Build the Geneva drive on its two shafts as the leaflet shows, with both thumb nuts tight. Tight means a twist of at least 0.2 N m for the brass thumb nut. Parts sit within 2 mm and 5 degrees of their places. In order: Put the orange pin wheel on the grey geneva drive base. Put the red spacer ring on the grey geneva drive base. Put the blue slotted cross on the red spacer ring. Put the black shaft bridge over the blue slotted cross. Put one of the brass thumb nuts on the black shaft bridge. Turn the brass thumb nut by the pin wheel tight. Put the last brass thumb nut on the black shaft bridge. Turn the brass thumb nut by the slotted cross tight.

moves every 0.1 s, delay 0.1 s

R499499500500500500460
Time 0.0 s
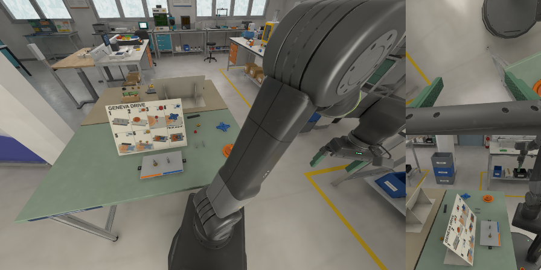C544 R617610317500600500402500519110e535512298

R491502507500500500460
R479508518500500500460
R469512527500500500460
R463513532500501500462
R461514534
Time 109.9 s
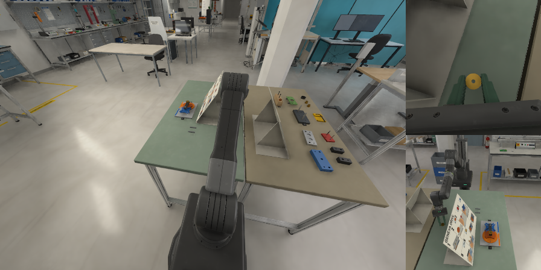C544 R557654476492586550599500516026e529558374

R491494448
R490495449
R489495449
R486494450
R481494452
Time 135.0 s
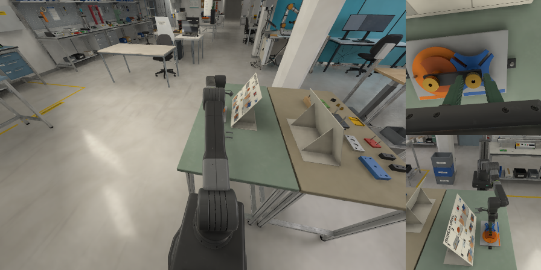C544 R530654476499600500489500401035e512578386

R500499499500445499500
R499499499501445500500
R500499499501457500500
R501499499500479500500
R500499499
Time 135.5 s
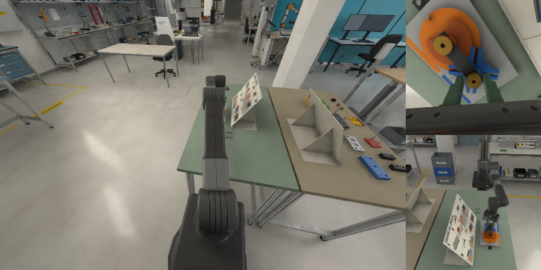C544 R530654476500600500576500435035e512578386

hold
R500499498500500500465
hold
hold
hold
hold
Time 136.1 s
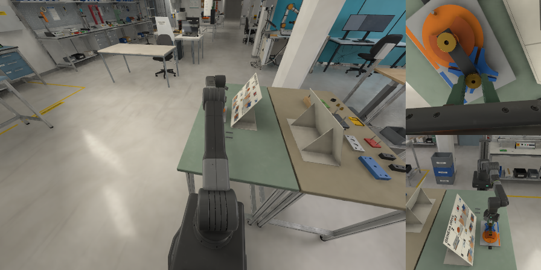C544 R530654476500600500579500439026e512578386

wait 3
R500499499500523500500
R500499499500547500500
R500499499500555500500
R500499499500555500500
R500499499500555500500
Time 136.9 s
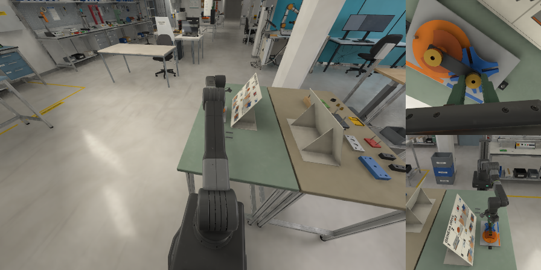C544 R530654476500600500535500406026e512578386

R500499499500555500500
R500499499500556500500
R500499499500556500500
R500499499500555500500
R500499499500555500500
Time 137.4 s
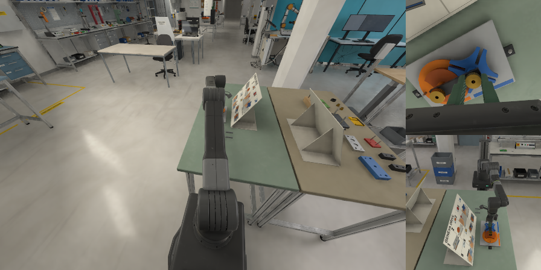C544 R530654476500600500437500422026e512578386

R500499499500555500500
R500499499500556500500
R500499499500556500500
R500499499500555501500
R500499499500555501500
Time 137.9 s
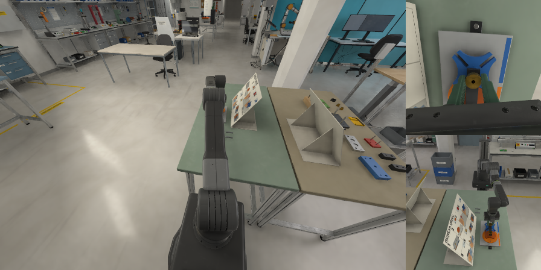C544 R530654476500600500401500515026e512579386

R500499499500555500500
R500499499500556500500
R500499499500556500500
R500499499500555500500
R500499499500555500500
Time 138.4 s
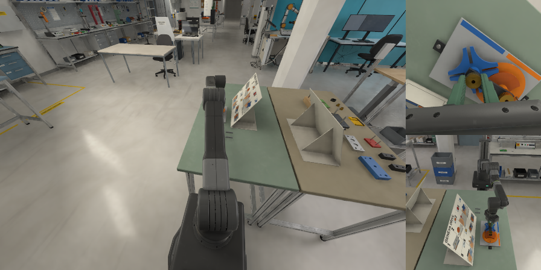C544 R530654476500600500463500593026e512579386

R500499499500555500500
R500499499500556500500
R500499499500556500500
R499499499500555500500
R499499499500555500500
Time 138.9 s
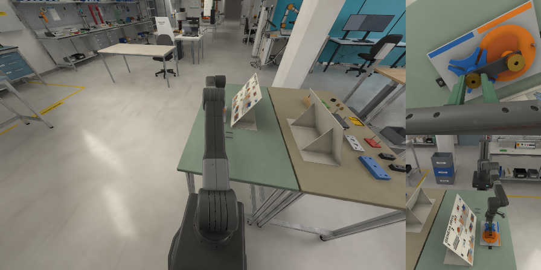C544 R530654476500600500553500585026e512578386

R499499499500552501500
R500499499500532500500
R500499499500511500500
hold
hold
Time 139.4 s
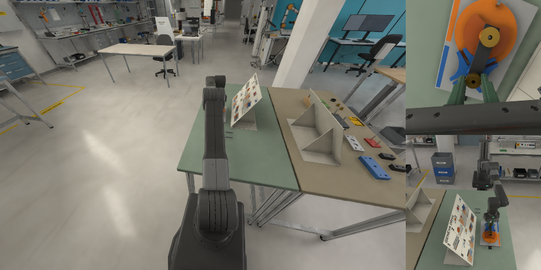C544 R530654476500600500598500521026e512578386

R500499499501500500510
R500499499501500500509
hold
hold
R500499499500496500500
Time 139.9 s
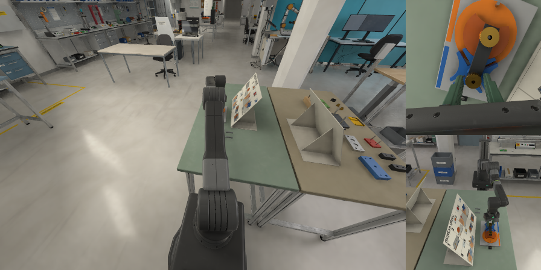C544 R530654476500600501598500521036e512578386

R500499499500477500500
R500499499500456500500
R500499499500447500500
R500499499500445500500
R500499499500445500500
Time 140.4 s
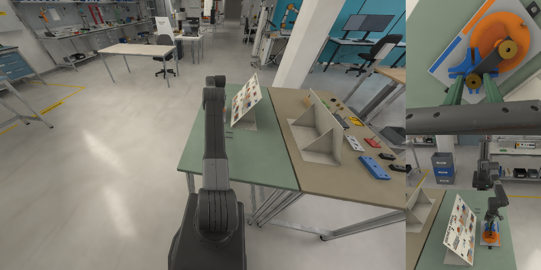C544 R530654476500600500573500568035e512578386

R500499498500445500500
R500499498500444500500
R501499499500444500500
R501499499500445500500
R500500499500445500500
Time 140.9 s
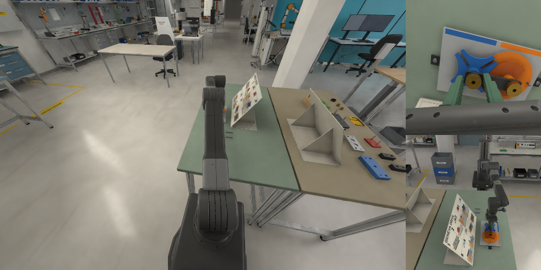C544 R530654476500600500478500597035e512578386

R500499499500445500500
R500499498500445500500
R500499498500445500500
R500499499501444500500
R500499499501444500500
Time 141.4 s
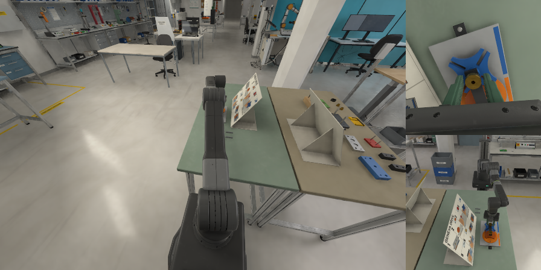C544 R530654476500600500405500531035e512578386

R500499499500445500500
R500499499500445500500
R500499499500445500500
R501499498500445500500
R501499498501445500500
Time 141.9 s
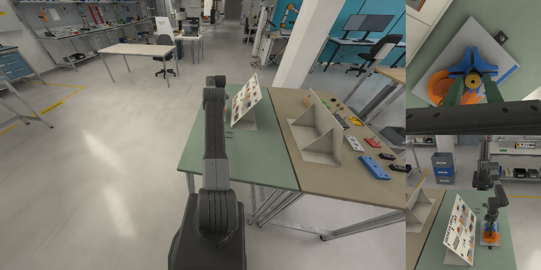C544 R530654476499600500425500433035e512578386

R500499499501444500500
R500499499501444499500
R500499499500445499500
R500499499500445500500
R500499499500445500500
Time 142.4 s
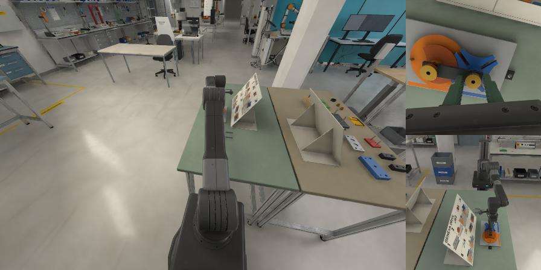C544 R530654476500600500520500402035e512578386

R500499498500449500500
R500499499501468500500
R500499499501488500500
hold
R500499499500500500465
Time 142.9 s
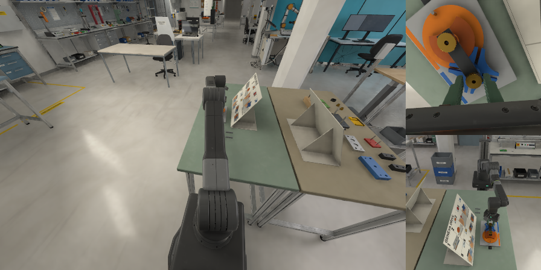C544 R530654476500600500579500438035e512578386

hold
hold
hold
hold
R500499499
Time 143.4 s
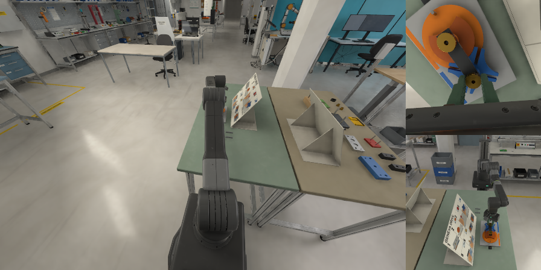C544 R530654476500600500579500438025e512578386

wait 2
R500499499500523500500
R500499499500546500500
R500499499500555500500
R500499499500555501500
R500499499500555501500
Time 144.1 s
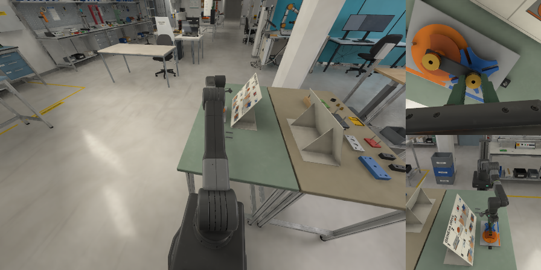C544 R530654476500600500526500403025e512578386

R500499499500556500500
R500499499500556500500
R500499499500555500500
R500499499500555500500
R500499499500556500500
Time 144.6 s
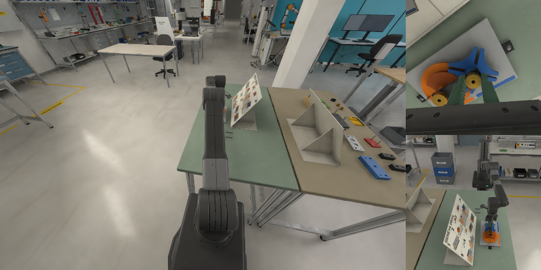C544 R530654476500600500430500429025e512578386

R500499499500556500500
R500499499500555501500
R500499499500555501500
R500499499500555501500
R500499499500555501500
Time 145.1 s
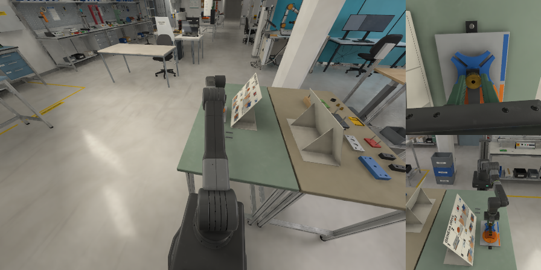C544 R530654476500600500403500525025e512578386

R500499499500556501500
R500499499500556501500
R500499499500555501500
R500499499500555501500
R500499499500556500500
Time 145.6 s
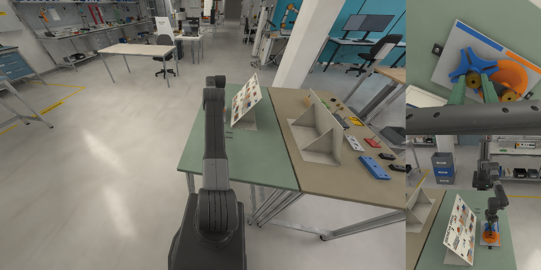C544 R530654476500600500472500596025e512579386

R500499499500556500500
R500499499500555500500
R500499499500555500500
R500499499500555500500
R500499499500555500500
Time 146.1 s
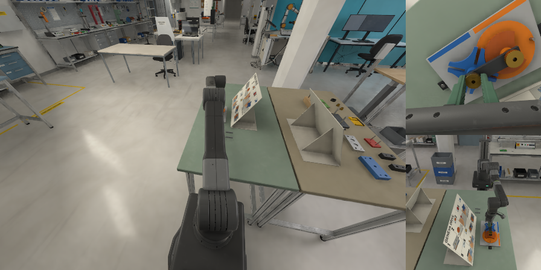C544 R530655476500600500569500572025e512579386

R500499499500552500500
R500499499500533500500
hold
hold
hold
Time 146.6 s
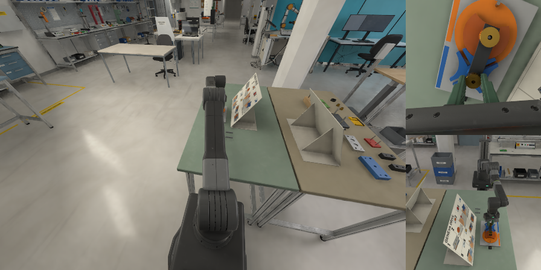C544 R530655476500600500598500521025e512578386

R500499499500500500510
hold
hold
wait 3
R500499499500488500500
R500499499500467500500
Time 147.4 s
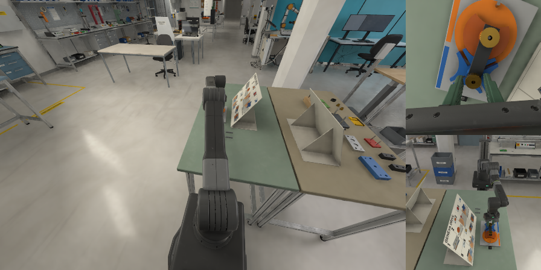C544 R530655476500600500598500521035e512578386

R500499498500453500500
R500499498500448500500
R500499499500448500500
R500499499500448500500
R500500499500447500500
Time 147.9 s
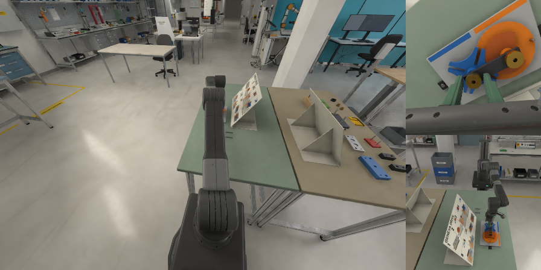C544 R530654476500600500552500585035e512578386

R500499499500447500500
R500499499500448500500
R500499498500448501500
R500499498500447501500
R501499499501447500500
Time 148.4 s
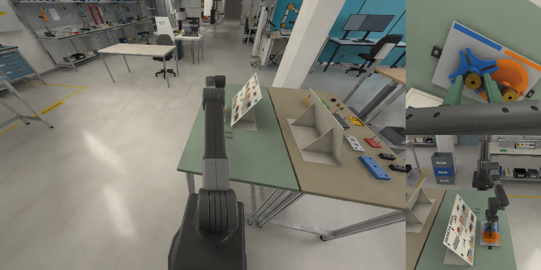C544 R530655476500600500458500591035e512579386

R500499499501448500500
R500499499500448500500
R500499499500447499500
R501499499500447499500
R500499498500448500500
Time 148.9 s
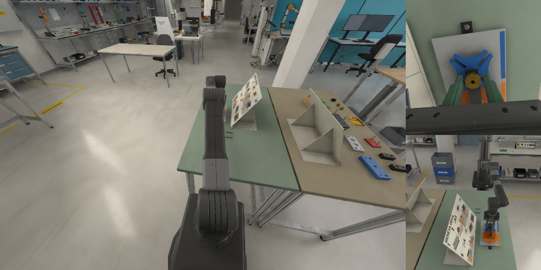C544 R530655476500600500401500514035e512578386

R500500499500448500500
R500499499501447500500
R500499499500447500500
R500499498500448500500
R500500499500448500500
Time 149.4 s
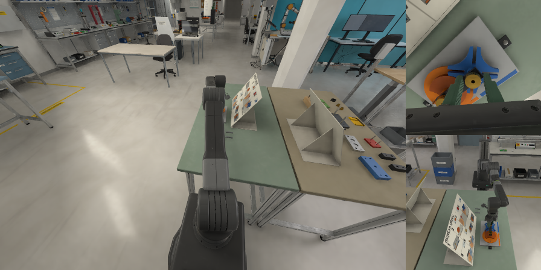C544 R530654476500600500434500425035e512579386

R500499499501447500500
R500499499501447500500
R500498498500459500500
R501499499500481500500
hold
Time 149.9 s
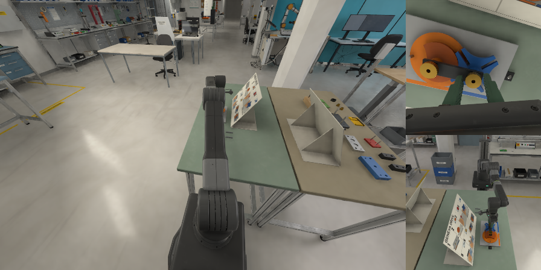C544 R530654476500600500520500402035e512578386

R500499499500500500500
R500499498500500500465
hold
R500499499
hold
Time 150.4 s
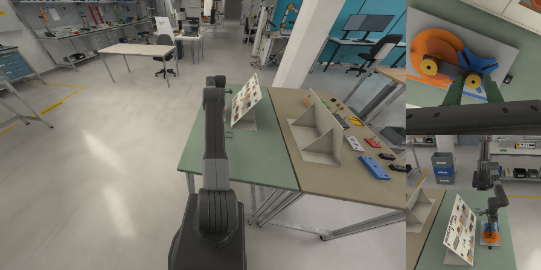C544 R530655476500600500524500403035e512578386

hold
hold
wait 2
R500499499500521500500
R500499499500543500500
R500499499500550500500
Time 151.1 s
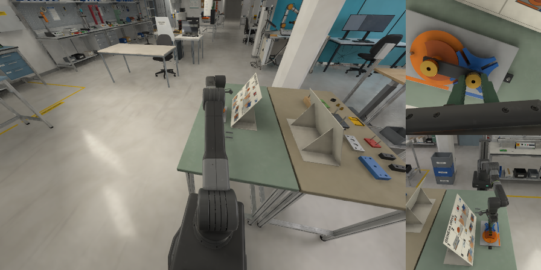C544 R530655476500600500512500401025e512579386

R500499499500550500500
R500499499500551500500
R500499499500551500500
R500499499500551500500
R500499499500551500500
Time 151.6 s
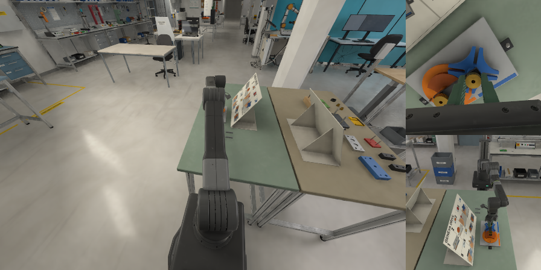C544 R530655476500600500426500433025e512578386

R500499499500551500500
R500499499500551501500
R500499499500551501500
R500499499500551501500
R500499499500551501500
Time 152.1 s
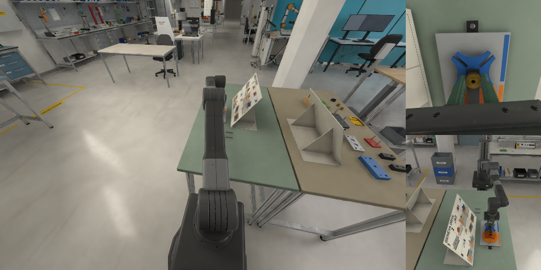C544 R530655476500600500402500522025e512578386

R500499499500551501500
R500499499500551501500
R500499499500551501500
R499499499500551501500
R499499499500552500500
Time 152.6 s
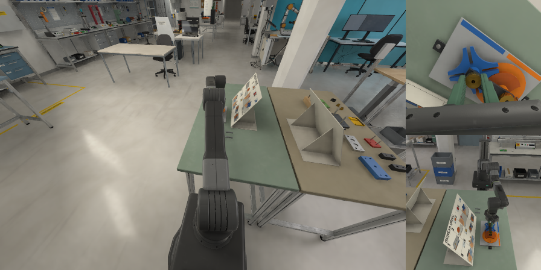C544 R530655476500600500462500593025e512579386

R499499499500552500500
R500499499500551500500
R500499499501552500500
R500499499501551500500
R500499499500544500500
